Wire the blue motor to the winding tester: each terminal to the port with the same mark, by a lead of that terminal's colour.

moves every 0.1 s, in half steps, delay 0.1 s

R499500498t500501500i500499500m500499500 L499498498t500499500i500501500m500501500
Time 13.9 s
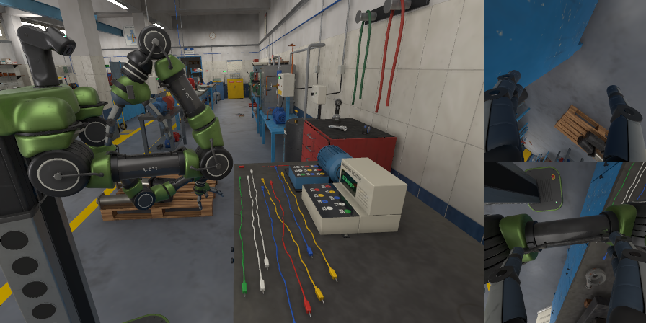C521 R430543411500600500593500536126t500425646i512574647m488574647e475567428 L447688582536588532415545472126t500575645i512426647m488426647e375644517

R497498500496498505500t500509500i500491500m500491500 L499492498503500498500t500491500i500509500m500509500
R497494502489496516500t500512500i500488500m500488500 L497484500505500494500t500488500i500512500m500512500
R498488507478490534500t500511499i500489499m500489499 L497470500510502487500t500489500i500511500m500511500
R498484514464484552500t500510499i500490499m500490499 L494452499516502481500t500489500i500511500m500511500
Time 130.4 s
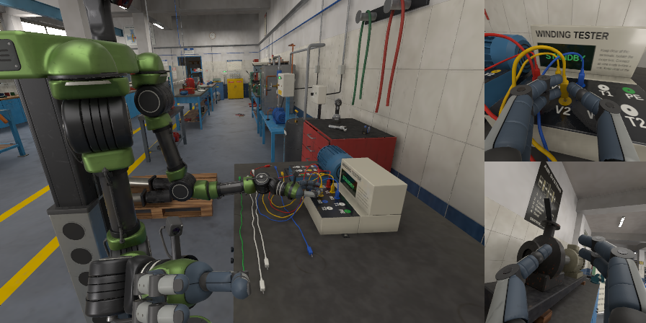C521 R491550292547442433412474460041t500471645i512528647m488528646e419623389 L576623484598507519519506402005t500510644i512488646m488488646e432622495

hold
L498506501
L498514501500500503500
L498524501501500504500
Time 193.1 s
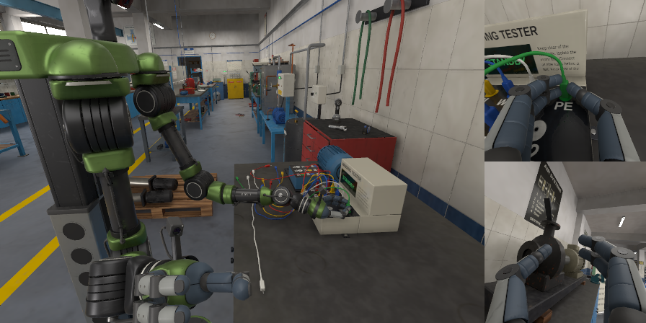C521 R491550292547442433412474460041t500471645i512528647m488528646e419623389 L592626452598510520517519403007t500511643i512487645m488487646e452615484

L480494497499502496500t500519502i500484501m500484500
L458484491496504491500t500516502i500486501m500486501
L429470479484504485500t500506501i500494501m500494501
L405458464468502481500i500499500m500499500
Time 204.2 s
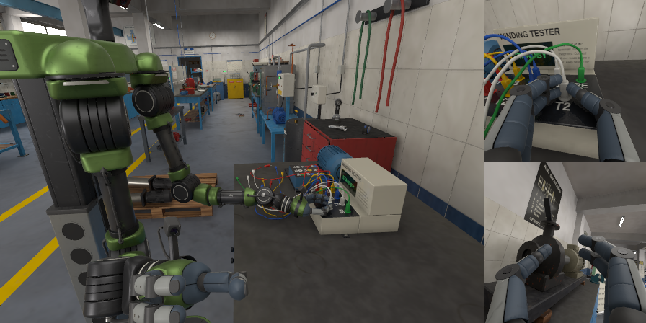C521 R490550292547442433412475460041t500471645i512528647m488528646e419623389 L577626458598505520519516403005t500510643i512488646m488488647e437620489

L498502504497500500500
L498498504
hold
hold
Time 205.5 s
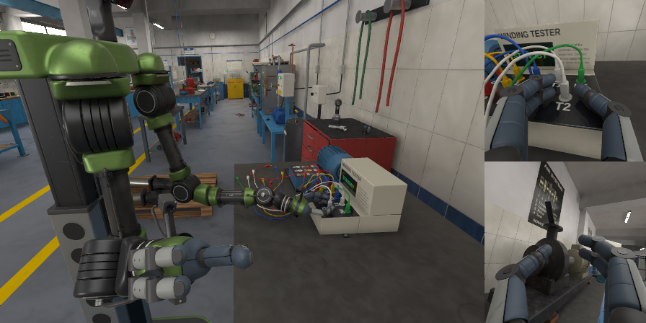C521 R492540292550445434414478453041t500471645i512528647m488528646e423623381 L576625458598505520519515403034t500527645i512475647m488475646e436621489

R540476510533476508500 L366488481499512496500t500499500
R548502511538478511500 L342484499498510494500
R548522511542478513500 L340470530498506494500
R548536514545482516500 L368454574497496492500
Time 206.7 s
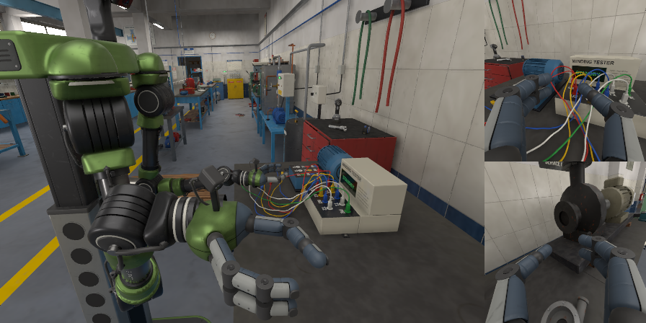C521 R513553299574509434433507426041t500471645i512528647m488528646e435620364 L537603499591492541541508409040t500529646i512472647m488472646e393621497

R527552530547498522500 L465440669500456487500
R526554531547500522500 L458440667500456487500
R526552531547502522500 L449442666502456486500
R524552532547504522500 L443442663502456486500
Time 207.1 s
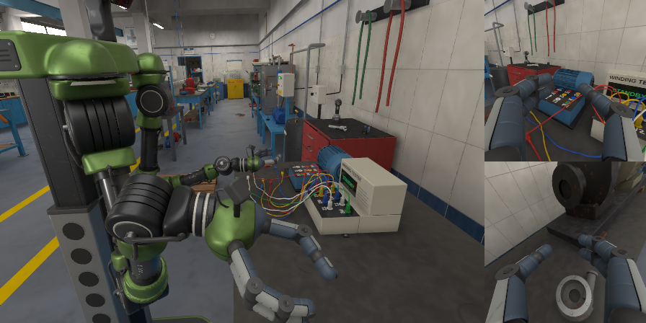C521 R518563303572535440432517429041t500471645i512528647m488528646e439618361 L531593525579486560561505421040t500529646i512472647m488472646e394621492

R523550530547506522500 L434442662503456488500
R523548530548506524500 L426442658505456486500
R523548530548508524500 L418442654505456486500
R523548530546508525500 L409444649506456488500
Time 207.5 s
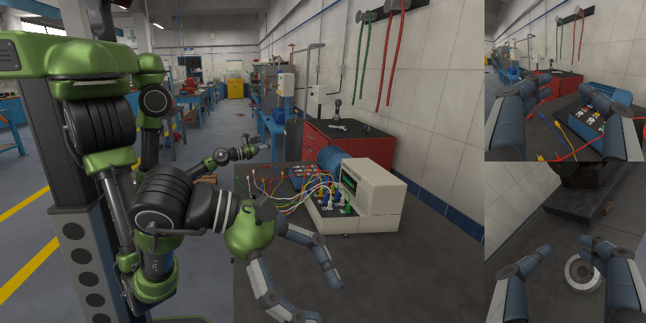C521 R522572308564558450427526436041t500471645i512528647m488528646e444616359 L521584550562479576578502437040t500529646i512472647m488472646e397621488

R524548529546510525500 L403444643506456488500
R523546528545512526500 L395444639507456490500
R523546528543514528500 L387444633509456488500
R525544526543514528500 L378444627509456488500
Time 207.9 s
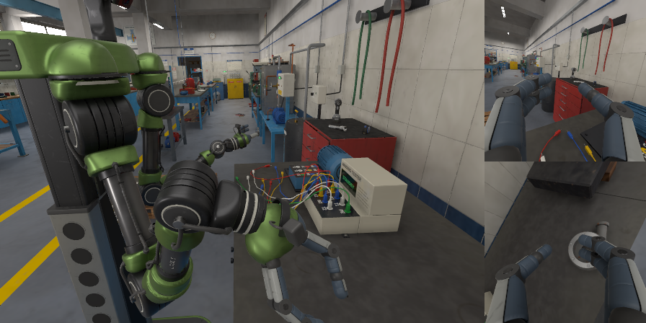C521 R526580313552577464420530448041t500471645i512528647m488528646e450614357 L505575573541473587590498457040t500529646i512472647m488472646e401622486

R525544526542516529500 L372446619509456488500
R525544524542516529500 L364448612508456491500
R525544524541516532500 L358448604508456491500
R526544521540516533500 L352448596508456491500
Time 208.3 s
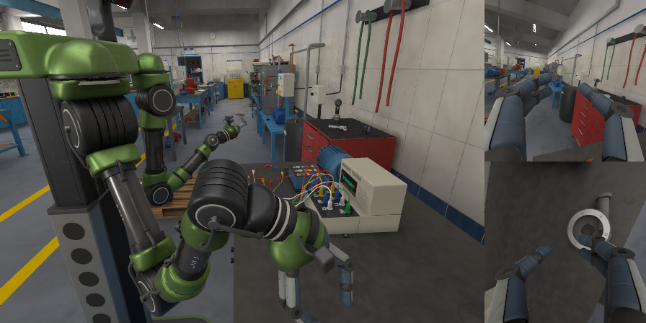C521 R530588317536591480411527462041t500471645i512528647m488528646e456610355 L485566591519467592597495478040t500529646i512472647m488472646e406622485

R526546521538516534500 L349450591511456492500
R524548519536516535500 L344450585511456492500
R523548518535516536500 L345452579511456494500
R518544514528512534500 L359462569508460494500
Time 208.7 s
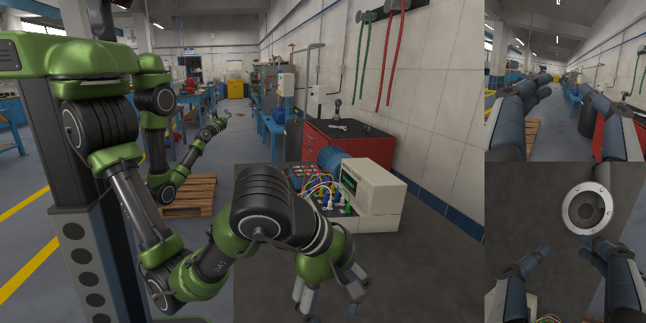C521 R534596320517599498405516475041t500471645i512528647m488528646e463607353 L462558605496461592600491501040t500529646i512472647m488472646e411623488

R513538510523510528500 L380472557505468496500
R506528505516506521500 L410484543503476498500
R502518503511504514500 L437490530502484499500
R498510501 L463496518502490499500
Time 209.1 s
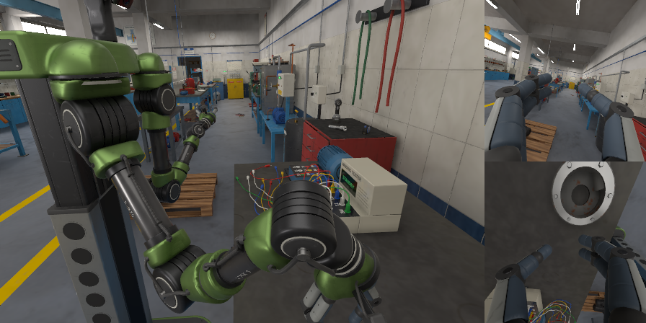C521 R536602322501599510402503481041t500471645i512528647m488528646e466604351 L443553613480459589598490517040t500529646i512472647m488472646e414623492

R498504501502502503500
hold
hold
hold
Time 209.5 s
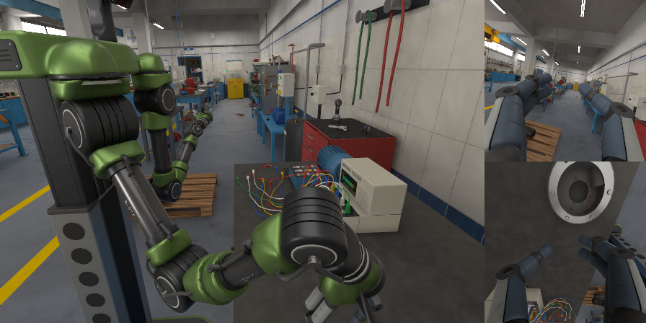C521 R536603322499599512402501482041t500471645i512528647m488528646e467604351 L440553615477458588597489520040t500529646i512472647m488472646e414623492

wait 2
R497498500
L496502501
hold
R499498498
hold
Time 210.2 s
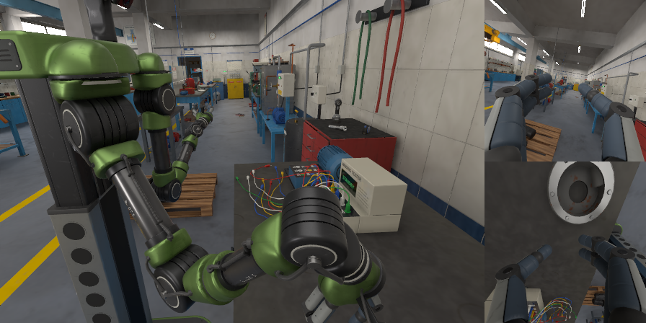C521 R536603322499599512402501482041t500471645i512528647m488528646e466604351 L440553615477458588597489520040t500529646i512472647m488472646e414623492

R497498500
hold
hold
B500501500
B500505500
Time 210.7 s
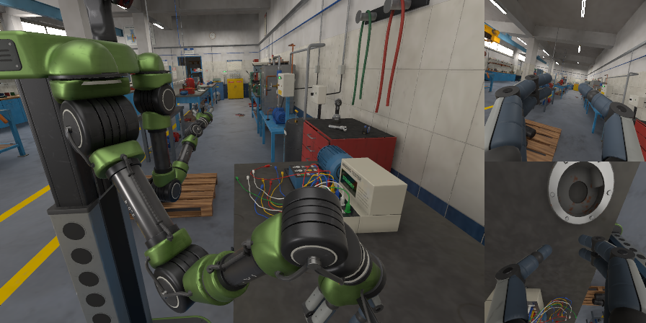C521 R536603322499599512402501482041t500471645i512528647m488528646e466604351 L440553615477458588597489520040t500529646i512472647m488472646e414623492

B500510500
B500515500
B500520500
B500525500
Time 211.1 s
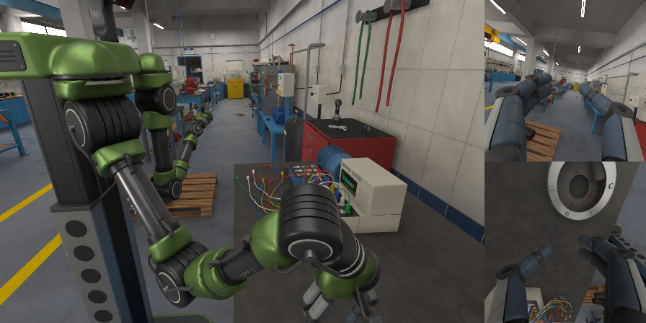C521 R536603328499599512402501482041t500471645i512528647m488528646e466604357 L440553620477458588597489520040t500529646i512472647m488472646e414623498

B501530500
B501535501
B501539501
B500543500
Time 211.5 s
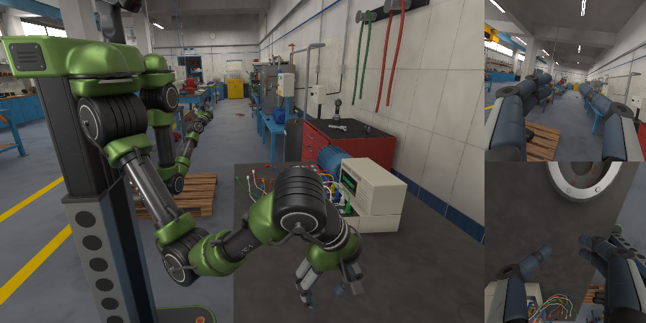C521 R535603343499599512402501482041t500471645i512528647m488528646e466604372 L439553635477458588597489520040t500529646i512472647m488472646e413623513

B500547500
B500552500
B501555501
L498502504 B501559501
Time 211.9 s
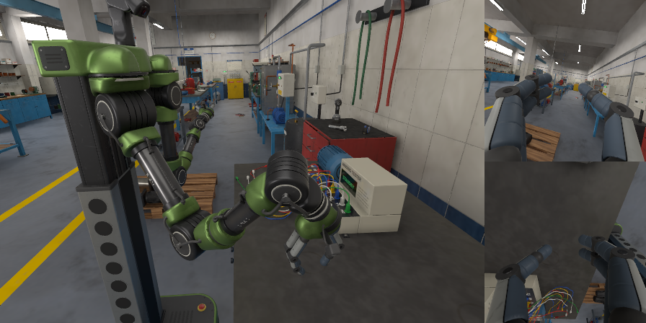C521 R534603361499599512402501482041t500471645i512528647m488528646e465604388 L438553654477458588597489520040t500529646i512472647m488472646e412623529

B501562501
B501564500
B501566500
B501569500
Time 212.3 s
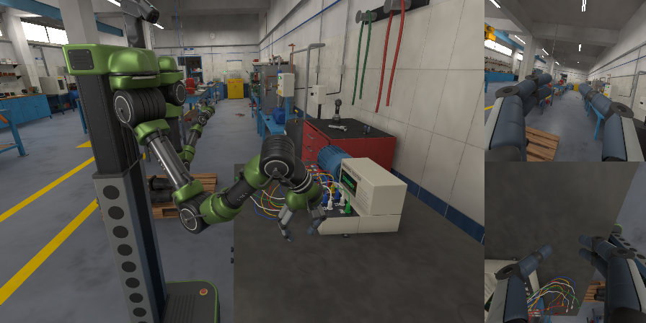C521 R534603389499599512402501482041t500471645i512528647m488528646e464604414 L437553681477458588597489520040t500529646i512472647m488472646e411623555

B501571500
B501573501
B500574501
B501574501
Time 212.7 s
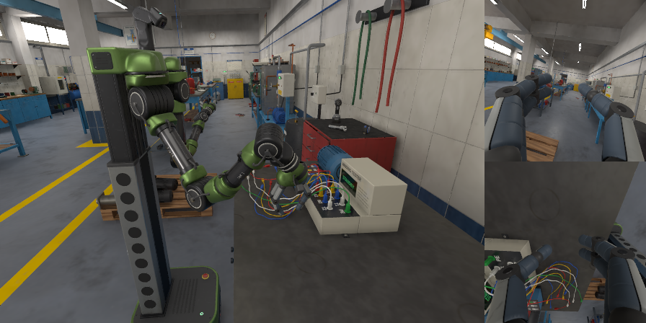C521 R532603424499599512402501482041t500471645i512528647m488528646e463604453 L435553716477458588597489520040t500529646i512472647m488472646e409623593

B501574500
B501575500
B501575500
B501574501
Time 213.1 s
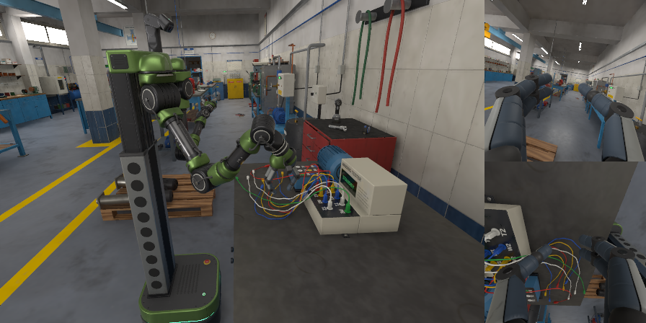C521 R531603456499599512402501482041t500471645i512528647m488528646e461604485 L433553748477458588597489520040t500529646i512472647m488472646e408623626

B501573501
B501572501
B501570500
B500567500
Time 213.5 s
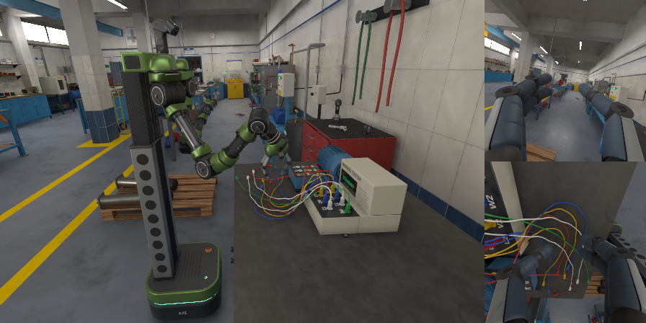C521 R530603488499599512402501481041t500471645i512528647m488528646e460604517 L432553780477458588597489521040t500529646i512472647m488472646e406623657

B500565501
B501563501
B501560500
B501556500
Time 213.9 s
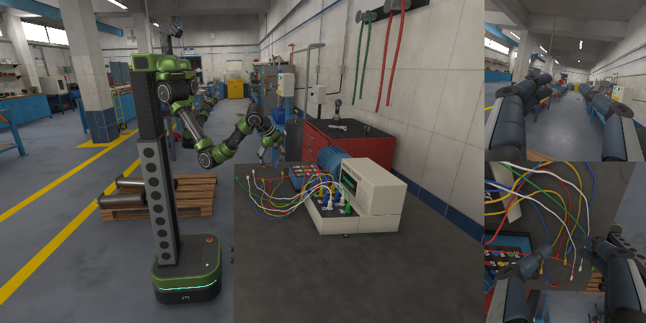C521 R528603516499599512402501481041t500471645i512528647m488528646e459604544 L430553807477458588597489521040t500529646i512472647m488472646e405623684

B501553501
B501549501
B500545500
B500541500
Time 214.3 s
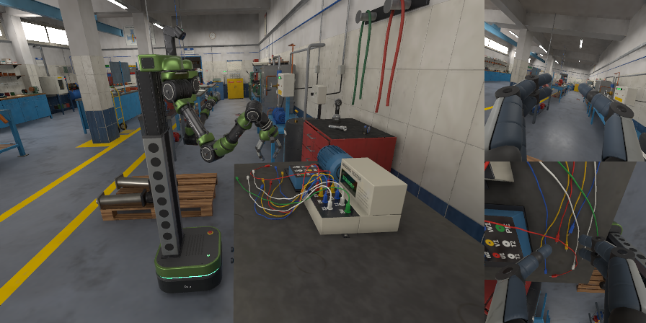C521 R528603537499599512402501481041t500471645i512528647m488528646e458604565 L429553829476458588597489521040t500529646i512472647m488472646e404623706

B500537500
B501532500
B501527500
B500522500
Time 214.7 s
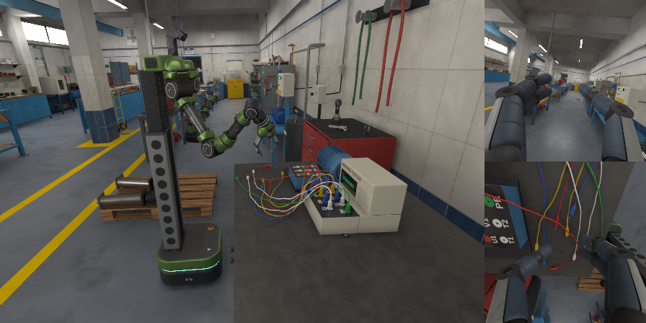C521 R527603552499599512402501481041t500471645i512528647m488528646e457604580 L428553844476458588597489521040t500529646i512472647m488472646e403623720

B500517500
B500512500
B500506501
hold
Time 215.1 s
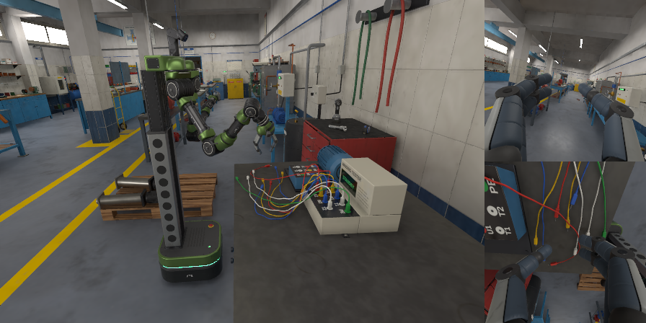C521 R526603557499599512402501481041t500471645i512528647m488528646e457604585 L428553849476458588597489521040t500529646i512472647m488472646e403623725

hold
hold
hold
hold
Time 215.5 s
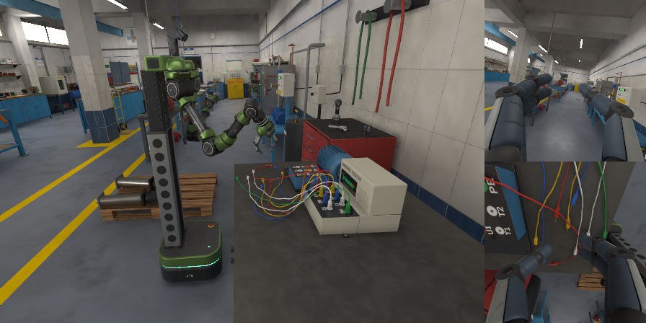C521 R527603557499599512402501481041t500471645i512528647m488528646e457604585 L427553848476458588597489521040t500529646i512472647m488472646e403623725

hold
R496518495
R494542485500502500500
R491584472501504502500
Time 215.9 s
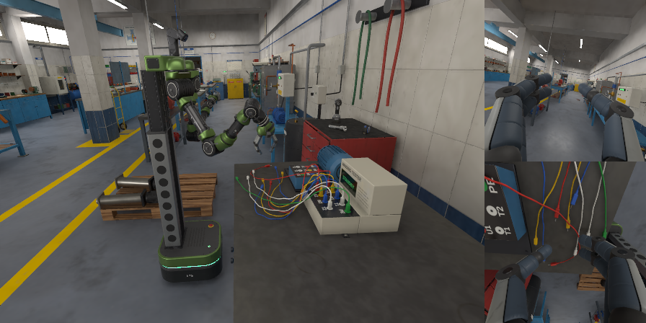C521 R527604557499599512402501481041t500471645i512528647m488528646e457604585 L427553849476458588597489521040t500529646i512472647m488472646e403623725

R488616461500506503500
R488632461500506503500
R490628467500506503500
R493614478501504504500
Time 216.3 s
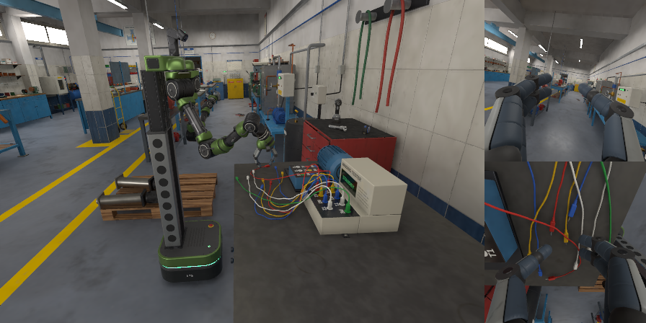C521 R525624550498599513401500484041t500471645i512528647m488528646e450609588 L427553848476458588597489521040t500529646i512472647m488472646e403623725

R495596486501502504500
R496578498501500504500
R496562508
R496542521
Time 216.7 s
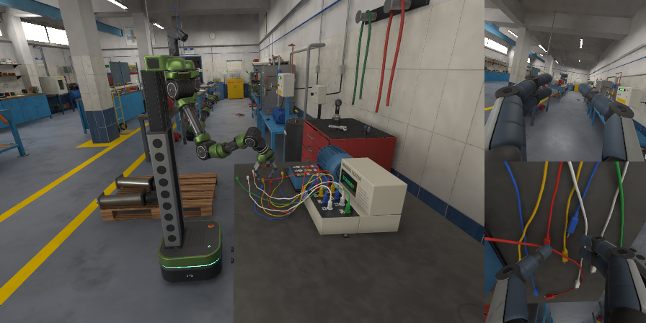C521 R525638549495599513401497485041t500471645i512528647m488528646e447611590 L427553848476458588597489521040t500529646i512472647m488472646e403623725

R495526536
R494512549
R494504555
R494502552
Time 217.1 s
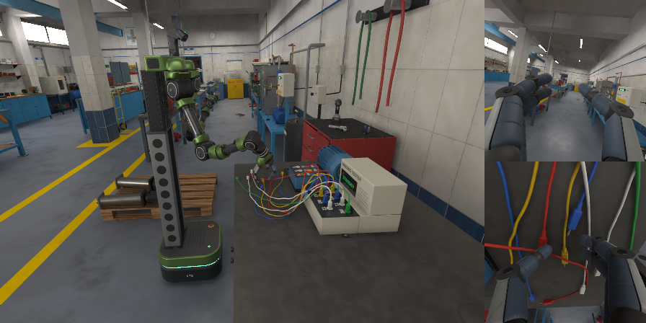C521 R524642555495599513401497485041t500471645i512528647m488528646e444614594 L427553848476458588597489521040t500529646i512472647m488472646e403623725

R494498542
R496498531
R497498520
hold
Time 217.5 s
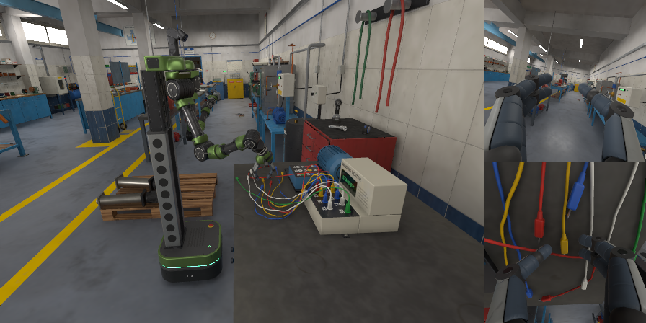C521 R524642561495599513401497485041t500471645i512528647m488528646e442615597 L427553848476458588597489521040t500529646i512472647m488472646e403623725

hold
hold
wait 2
R498508501t500504500i500495500m500496500
R498518501
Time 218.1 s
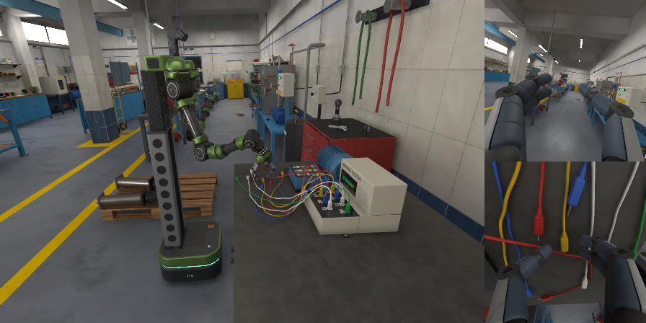C521 R524642562495599513401497485040t500471645i512528647m488528646e442615597 L427553848476458588597489521040t500529646i512472647m488472646e403623725

R498524501t500504500i500495500m500496500
R497522500t500504500i500495500m500496500
R497514500t500504500i500495500m500496500
Rt500504500i500495500m500496500
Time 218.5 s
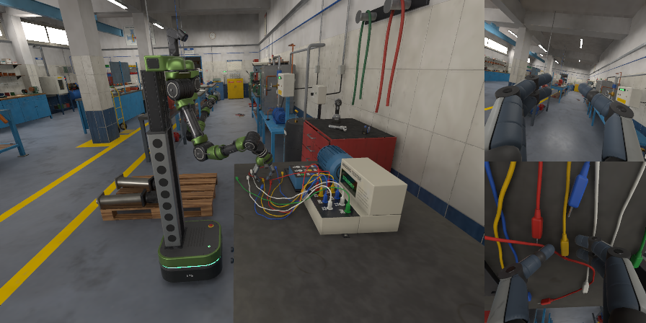C521 R524645562495599513401497485029t500476645i512522647m488523646e441616598 L427553848476458588597489521040t500529646i512472647m488472646e403623725

Rt500504500i500495500m500496500
Rt500504500i500495500m500496500
Rt500504500i500495500m500496500
Rt500504500i500495500m500496500
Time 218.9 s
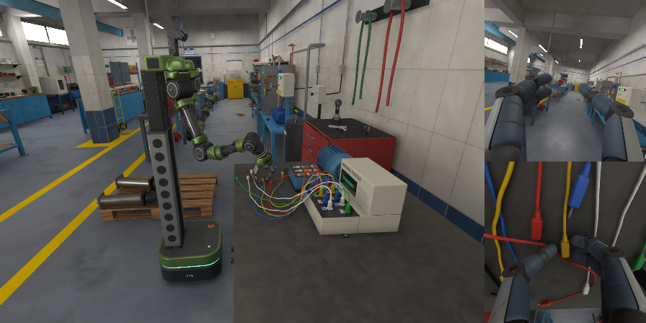C521 R524646562495599513401497485021t500480645i512516647m488518646e441616598 L427553849476458588597489521040t500529646i512472647m488472646e403623725

Rt500504500i500495500m500496500
Rt500504500i500495500m500496500
Rt500504500i500495500m500496500
Rt500504500i500495500m500496500
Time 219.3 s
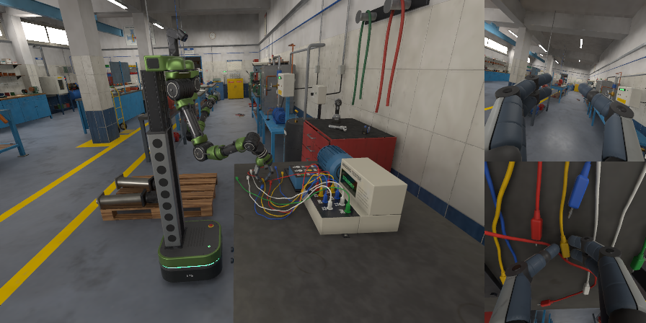C521 R524646562495599513401497485012t500484645i512512647m488514646e441616598 L427553849476458588597489521040t500529646i512472647m488472646e403623725

Rt500501500i500499500m500499500
Rt500509496i500493497m500493497
Rt500517492i500486494m500487494
Rt500521490i500482493m500483493
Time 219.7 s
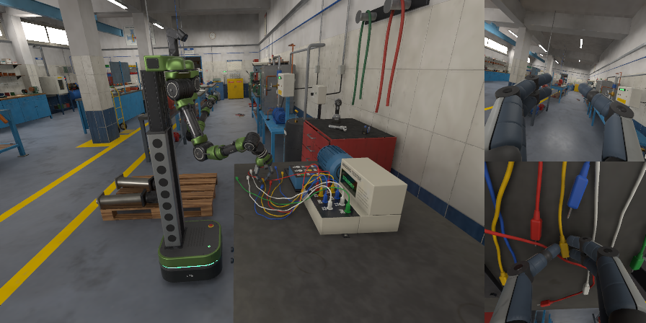C521 R524646562495599513401497485009t500485645i512510646m488512646e441616598 L427553849476458588597489521040t500529646i512472647m488472646e403623725

R498502501i500483493
hold
hold
R499492486494500492500m500485493
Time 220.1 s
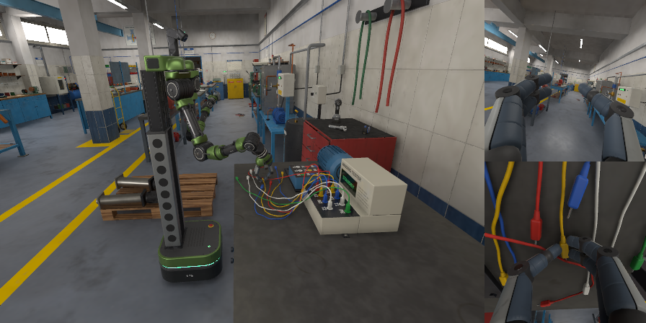C521 R524646562495599513401497485007t500487644i512510646m488511646e441616598 L427553849476458588597489521040t500529646i512472647m488472646e403623725

R498480467487498482500
R495452444472490463500
R494426429460482450500t500514494i500487494m500489495
R498406434448474441500i500488495m500490496
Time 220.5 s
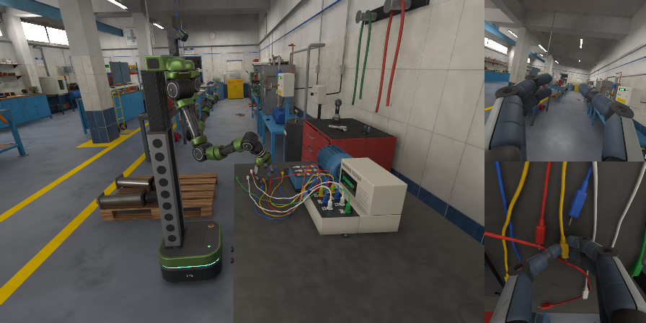C521 R524642556506600504402507482007t500486644i512510647m488511646e437617599 L428553848476458588597489521040t500529646i512472647m488472646e403623725

R505394446442468439500
R521390464438464441500i500487494m500488495
R536390478437462442500t500517493i500485494m500487495
R553394488436462445500t500515493i500486494m500488495
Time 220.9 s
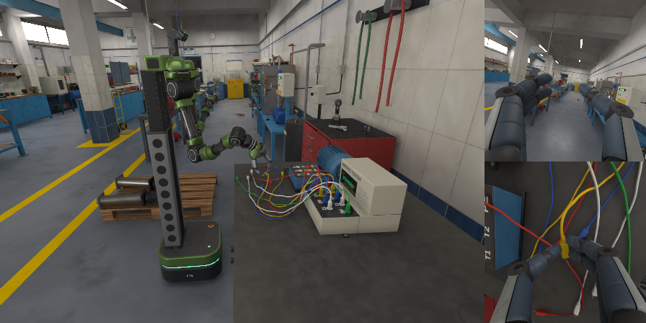C521 R527626547540589479413529460008t500486644i512510647m488511646e430620602 L427553848476458588597489521040t500529646i512472647m488472646e403623725

R569400495435464447500t500517493i500485494m500487495
R587410502435466447500t500518491i500483492m500485493
R604422509436466448500t500519491
R624440512437470450500
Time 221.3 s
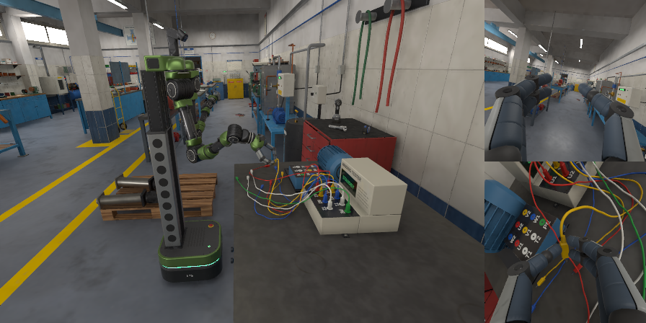C521 R539610546568562462433532433007t500487644i512510647m488511646e430620603 L427553848476458588597489521040t500529646i512472647m488472646e403623725

R641460511438474451500i500482492
R653486507442480456500
R661510501445488464500
R664536492452496473500
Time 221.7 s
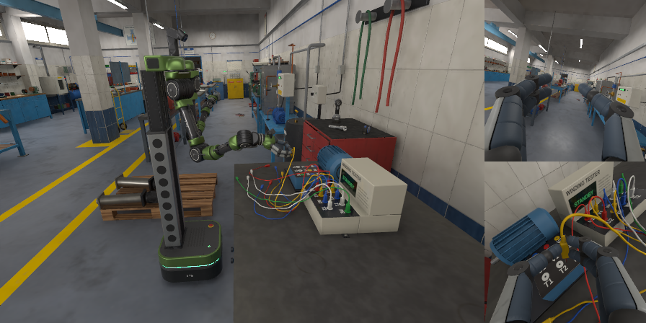C521 R562603547586529458451522415007t500487644i512510647m488511646e439617600 L427553848476458588597489521040t500529646i512472647m488472646e403623725

R660556483459500486500
R636566478470502497500
R608566477481504504500
R570554480489504508500
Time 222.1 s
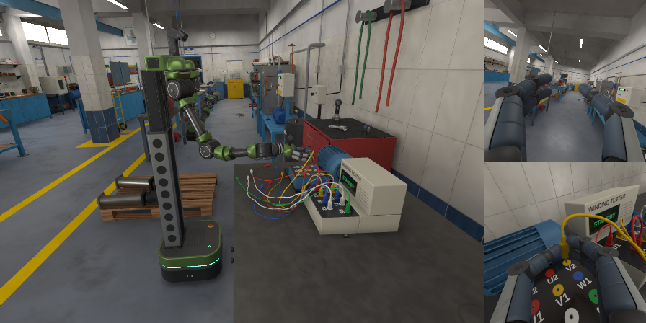C521 R587611544588512454453507412007t500487644i512510647m488511646e455608595 L428553848476458588597489521040t500529646i512472647m488472646e403623725

R542540486496502508500
R521522492
Rt500517493i500484493m500487494
Rt500513495i500487495m500489496
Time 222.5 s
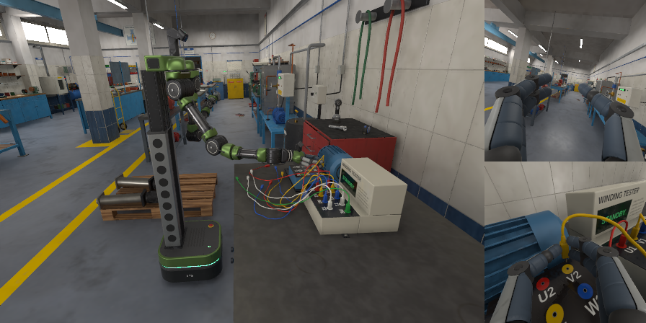C521 R594617542587514453452503412007t500487644i512510647m488511646e461605593 L427553848476458588597489521040t500529646i512472647m488472646e403623725

hold
hold
Ri500487494
hold
